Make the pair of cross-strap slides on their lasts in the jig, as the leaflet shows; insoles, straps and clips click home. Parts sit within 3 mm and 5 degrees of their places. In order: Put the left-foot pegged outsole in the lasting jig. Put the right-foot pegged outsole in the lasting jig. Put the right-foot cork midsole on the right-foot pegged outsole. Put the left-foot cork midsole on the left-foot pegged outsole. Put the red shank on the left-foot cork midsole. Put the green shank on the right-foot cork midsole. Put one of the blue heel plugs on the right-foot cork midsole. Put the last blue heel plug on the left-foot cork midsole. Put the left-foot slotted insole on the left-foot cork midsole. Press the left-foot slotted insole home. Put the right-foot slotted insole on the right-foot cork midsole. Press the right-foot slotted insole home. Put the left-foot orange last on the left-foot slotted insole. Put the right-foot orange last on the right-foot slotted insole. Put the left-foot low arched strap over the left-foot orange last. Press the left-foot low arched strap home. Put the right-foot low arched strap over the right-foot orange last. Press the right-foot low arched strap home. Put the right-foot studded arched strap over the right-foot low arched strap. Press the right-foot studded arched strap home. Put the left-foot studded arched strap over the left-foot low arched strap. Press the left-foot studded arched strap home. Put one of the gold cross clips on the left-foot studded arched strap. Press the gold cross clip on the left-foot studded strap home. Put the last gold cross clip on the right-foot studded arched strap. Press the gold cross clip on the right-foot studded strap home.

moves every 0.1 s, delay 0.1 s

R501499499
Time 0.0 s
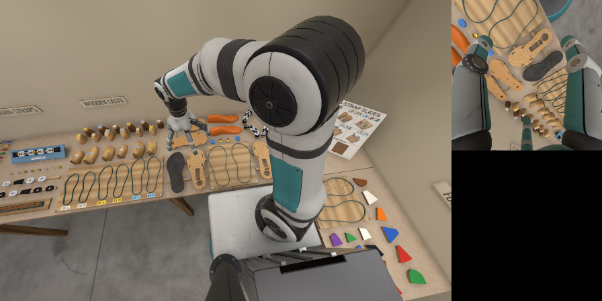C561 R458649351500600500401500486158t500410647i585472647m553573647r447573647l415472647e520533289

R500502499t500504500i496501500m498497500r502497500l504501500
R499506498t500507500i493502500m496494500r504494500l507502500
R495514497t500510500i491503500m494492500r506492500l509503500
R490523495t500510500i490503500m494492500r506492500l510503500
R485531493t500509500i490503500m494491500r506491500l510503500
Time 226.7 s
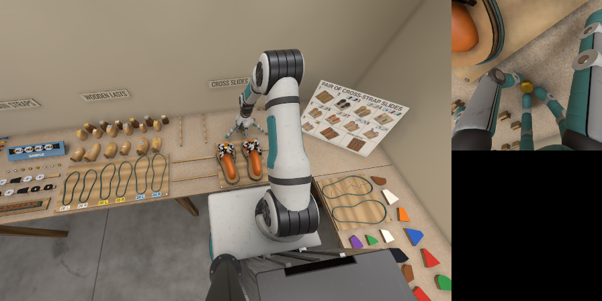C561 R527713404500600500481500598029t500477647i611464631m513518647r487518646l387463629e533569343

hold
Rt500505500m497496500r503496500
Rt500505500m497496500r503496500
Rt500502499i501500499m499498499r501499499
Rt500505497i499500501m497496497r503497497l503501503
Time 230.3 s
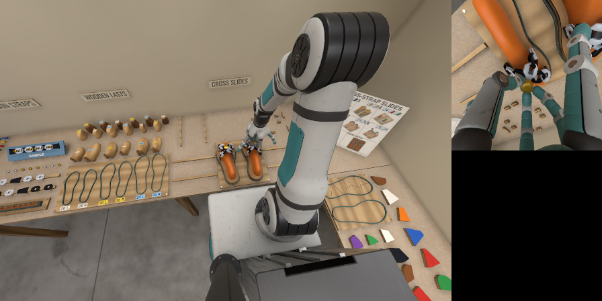C561 R538686367500600500479500598020t500482647i600468640m511515647r490515647l402468641e539538310

R500504499
R501503499
hold
R501500499
hold
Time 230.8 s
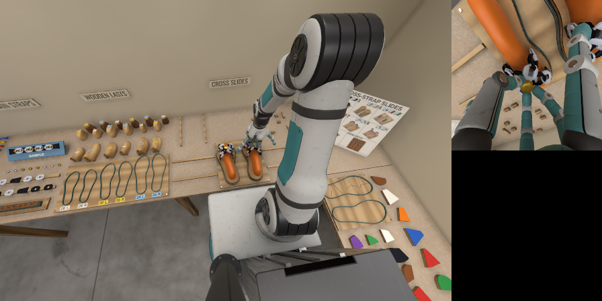C561 R538688367500600501479500598020t500482647i600468640m511515647r490515647l402468641e539539312

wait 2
R501500499500499501500t500504498i504499497m498497498r503496497
R501500499500498501500t500501499i501500499m499499499r501499499
Rt500499500i501500500m500501500r500501500
Rm500501500r499501500
Rt500499500i502499499m501501500r499501500
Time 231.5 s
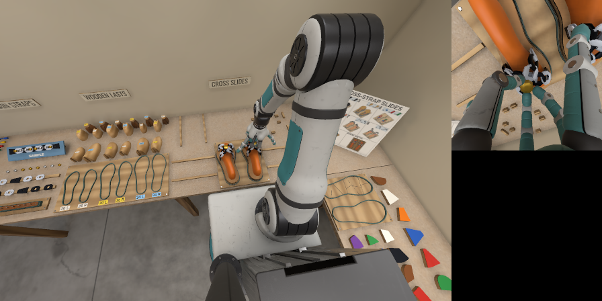C561 R538688367499600500477500597021t500481647i599468641m511515647r490515647l402468641e539539312

R501498499m501501500r499501500
R501494499t500497500m502503500r498503500
R500489500t500494500i504499497m503505500r496505500l495498497
R500488502t500495500i506498496m503504500l490497493
R499490505i511496491l489496491
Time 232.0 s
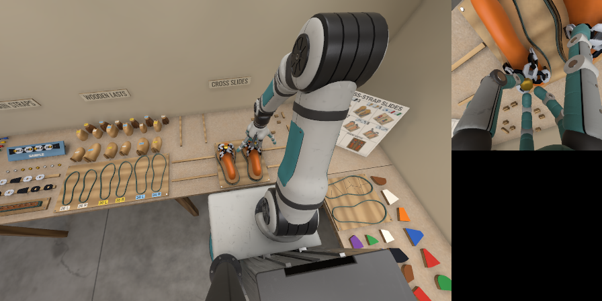C561 R537686367499600500477499597028t500478647i599468640m513518647r487518647l401468640e539538310

R499494508500501500500i508497493l491497492
R498498510i508497493l494498494
R498502509500501500500l496499497
R499504507
R500507504i501500499l499500499
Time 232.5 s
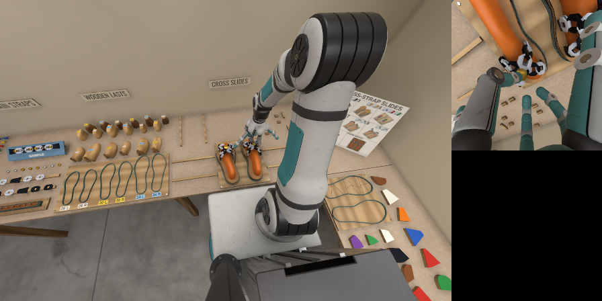C561 R536684371500600500478500598035t500475647i611464631m515520647r485521647l389464630e539539311

R500510501
R500509500l499500499
R500509500i502499498
Ri503499497r500499499
R500508501
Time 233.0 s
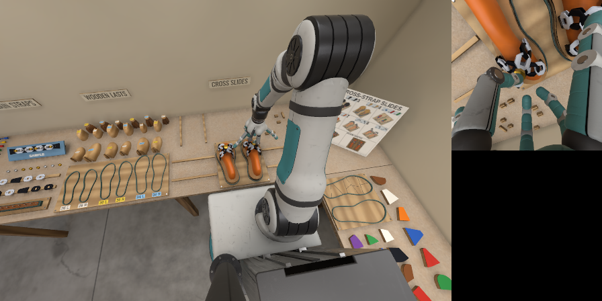C561 R536686373500600499479501598033t500477645i611464631m515520647r485521647l387464629e539541315

Rt500497503i501500499
Ri501500499
R500506501t500493503m501502499r499502500
R500502501t500488503i502499498m503505499r497505500
R500494500t500483503m505507500r495508500
R499479497t500479502m507509500r493509500
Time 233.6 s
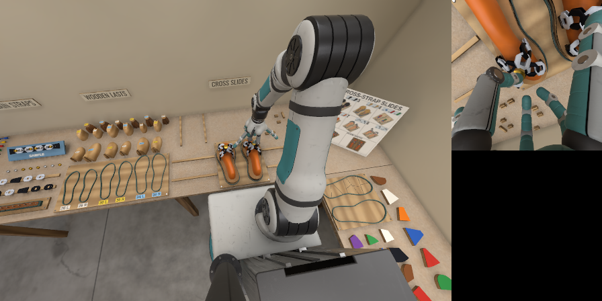C561 R536686373500600499479501598036t500475646i611464631m516522646r484521646l387464629e539541315

R496465495t500485500i501500499m507510501r493510501
R491463490m507510500r493510500
R486468487t500495499m507510500r493510500
R484479487t500494499m507510500r493510500
R484490487t500491499i502499498m507510500r493510500
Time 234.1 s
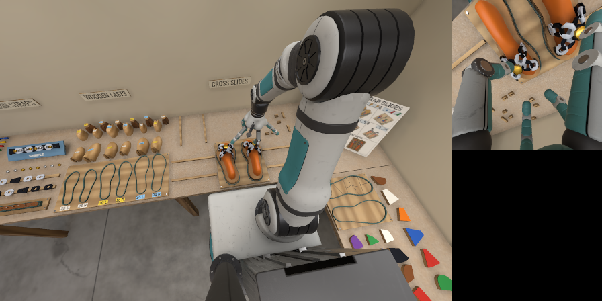C561 R532671370500600501479499598073t500453647i611464631m525535647r475535647l387464629e538534300

R488496490t500490500m507510500r493510500
R493498494t500492500m506508500r494508500
R498500496t500495500i501500499
Rm502502500
hold
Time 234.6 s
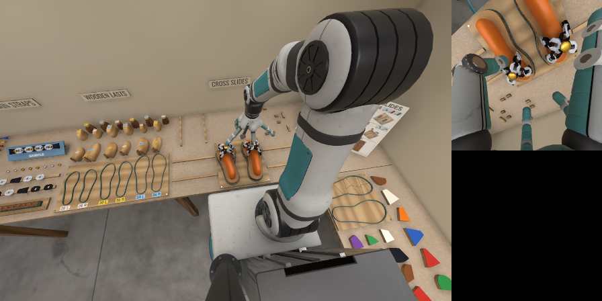C561 R526668365500600501478499598102t500441647i613463629m534548647r465548647l387464629e537532295

hold
hold
hold
hold
hold
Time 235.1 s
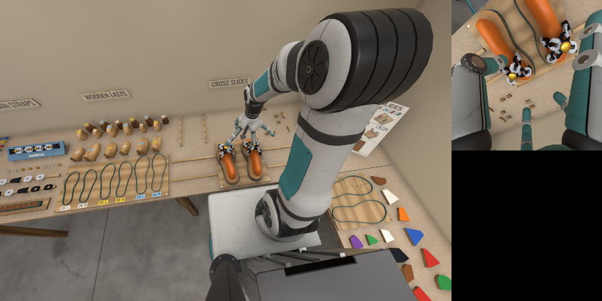C561 R526668365500600500479500598103t500440647i611464631m535548647r465548647l387464629e537532295

hold
hold
hold
hold
hold
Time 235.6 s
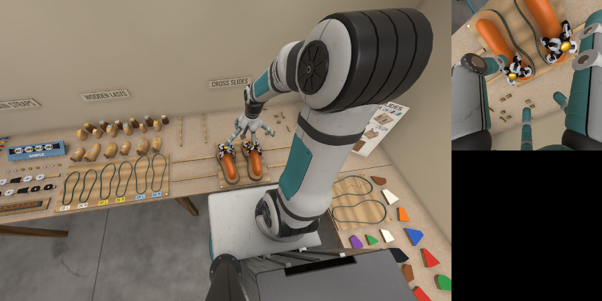C561 R526668365500600500479500598103t500440647i611464631m535548647r465548647l387464629e537532295

done
